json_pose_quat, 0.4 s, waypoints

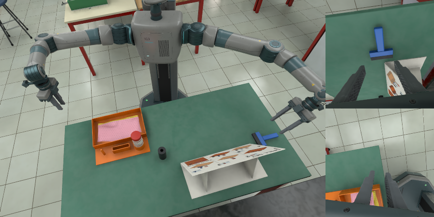R 536 -520 209, 0 0 -100, -100 0 0, 26. L 554 689 121, 20 -54 -82, 94 34 0, 73. Base. Camera 1145 173 1096, -57 -10 -82, -9 99 -6
{"right": {"position": [0.536, -0.520, 0.209], "rotation": [0.001, -0.708, 0.706, -0.001], "gripper": 0.026}, "left": {"position": [0.554, 0.689, 0.121], "rotation": [0.248, 0.546, 0.781, -0.171], "gripper": 0.073}, "base": [0.000, 0.000, 0.000]}

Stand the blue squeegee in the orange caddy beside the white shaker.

{"right": {"position": [0.536, -0.520, 0.208], "rotation": [0.002, -0.708, 0.706, -0.001]}, "left": {"position": [0.565, 0.684, 0.085], "rotation": [0.242, 0.554, 0.777, -0.173], "gripper": 0.053}}
